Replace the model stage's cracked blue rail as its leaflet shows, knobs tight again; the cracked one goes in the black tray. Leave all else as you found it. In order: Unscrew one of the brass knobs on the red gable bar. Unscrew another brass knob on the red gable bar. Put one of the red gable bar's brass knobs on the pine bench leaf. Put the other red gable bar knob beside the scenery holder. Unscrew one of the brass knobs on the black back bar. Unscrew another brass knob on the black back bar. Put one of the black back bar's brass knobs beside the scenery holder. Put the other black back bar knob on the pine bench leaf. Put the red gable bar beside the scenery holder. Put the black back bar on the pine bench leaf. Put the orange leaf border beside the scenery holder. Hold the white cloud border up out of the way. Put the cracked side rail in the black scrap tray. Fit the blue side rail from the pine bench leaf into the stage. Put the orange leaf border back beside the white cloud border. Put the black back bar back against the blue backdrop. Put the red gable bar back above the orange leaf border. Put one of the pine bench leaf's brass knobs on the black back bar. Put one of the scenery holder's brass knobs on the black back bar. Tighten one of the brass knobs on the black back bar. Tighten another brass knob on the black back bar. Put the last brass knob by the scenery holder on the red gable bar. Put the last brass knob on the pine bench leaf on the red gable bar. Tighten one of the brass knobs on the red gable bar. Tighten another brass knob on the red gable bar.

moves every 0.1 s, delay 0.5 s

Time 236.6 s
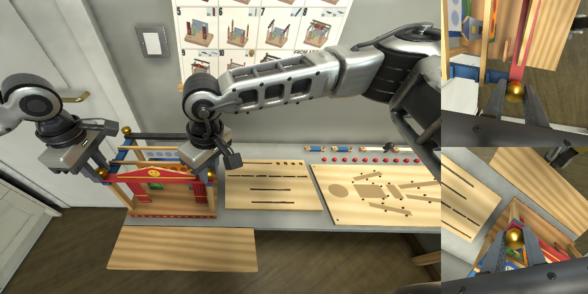C547 R492592309500600500420500440026e564526313 L425592310500600500474500403026e377539257 E493547

R500501500500555500500 L500501500500555500500
R500501500500551500500e499495499 L500501500500551500500
R500501501500532500500 L500501500500532500500e499500499
hold
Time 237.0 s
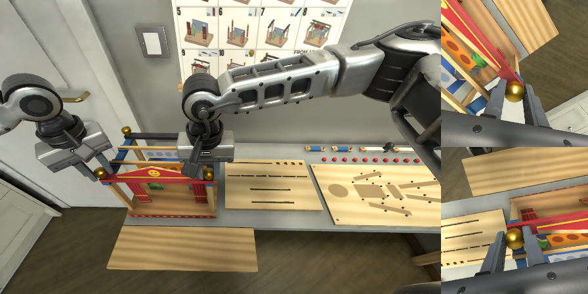C547 R492592309500600500402500518026e564525313 L425592310500600500411500454026e377538257 E493547

hold
R500501500
R500500500
hold
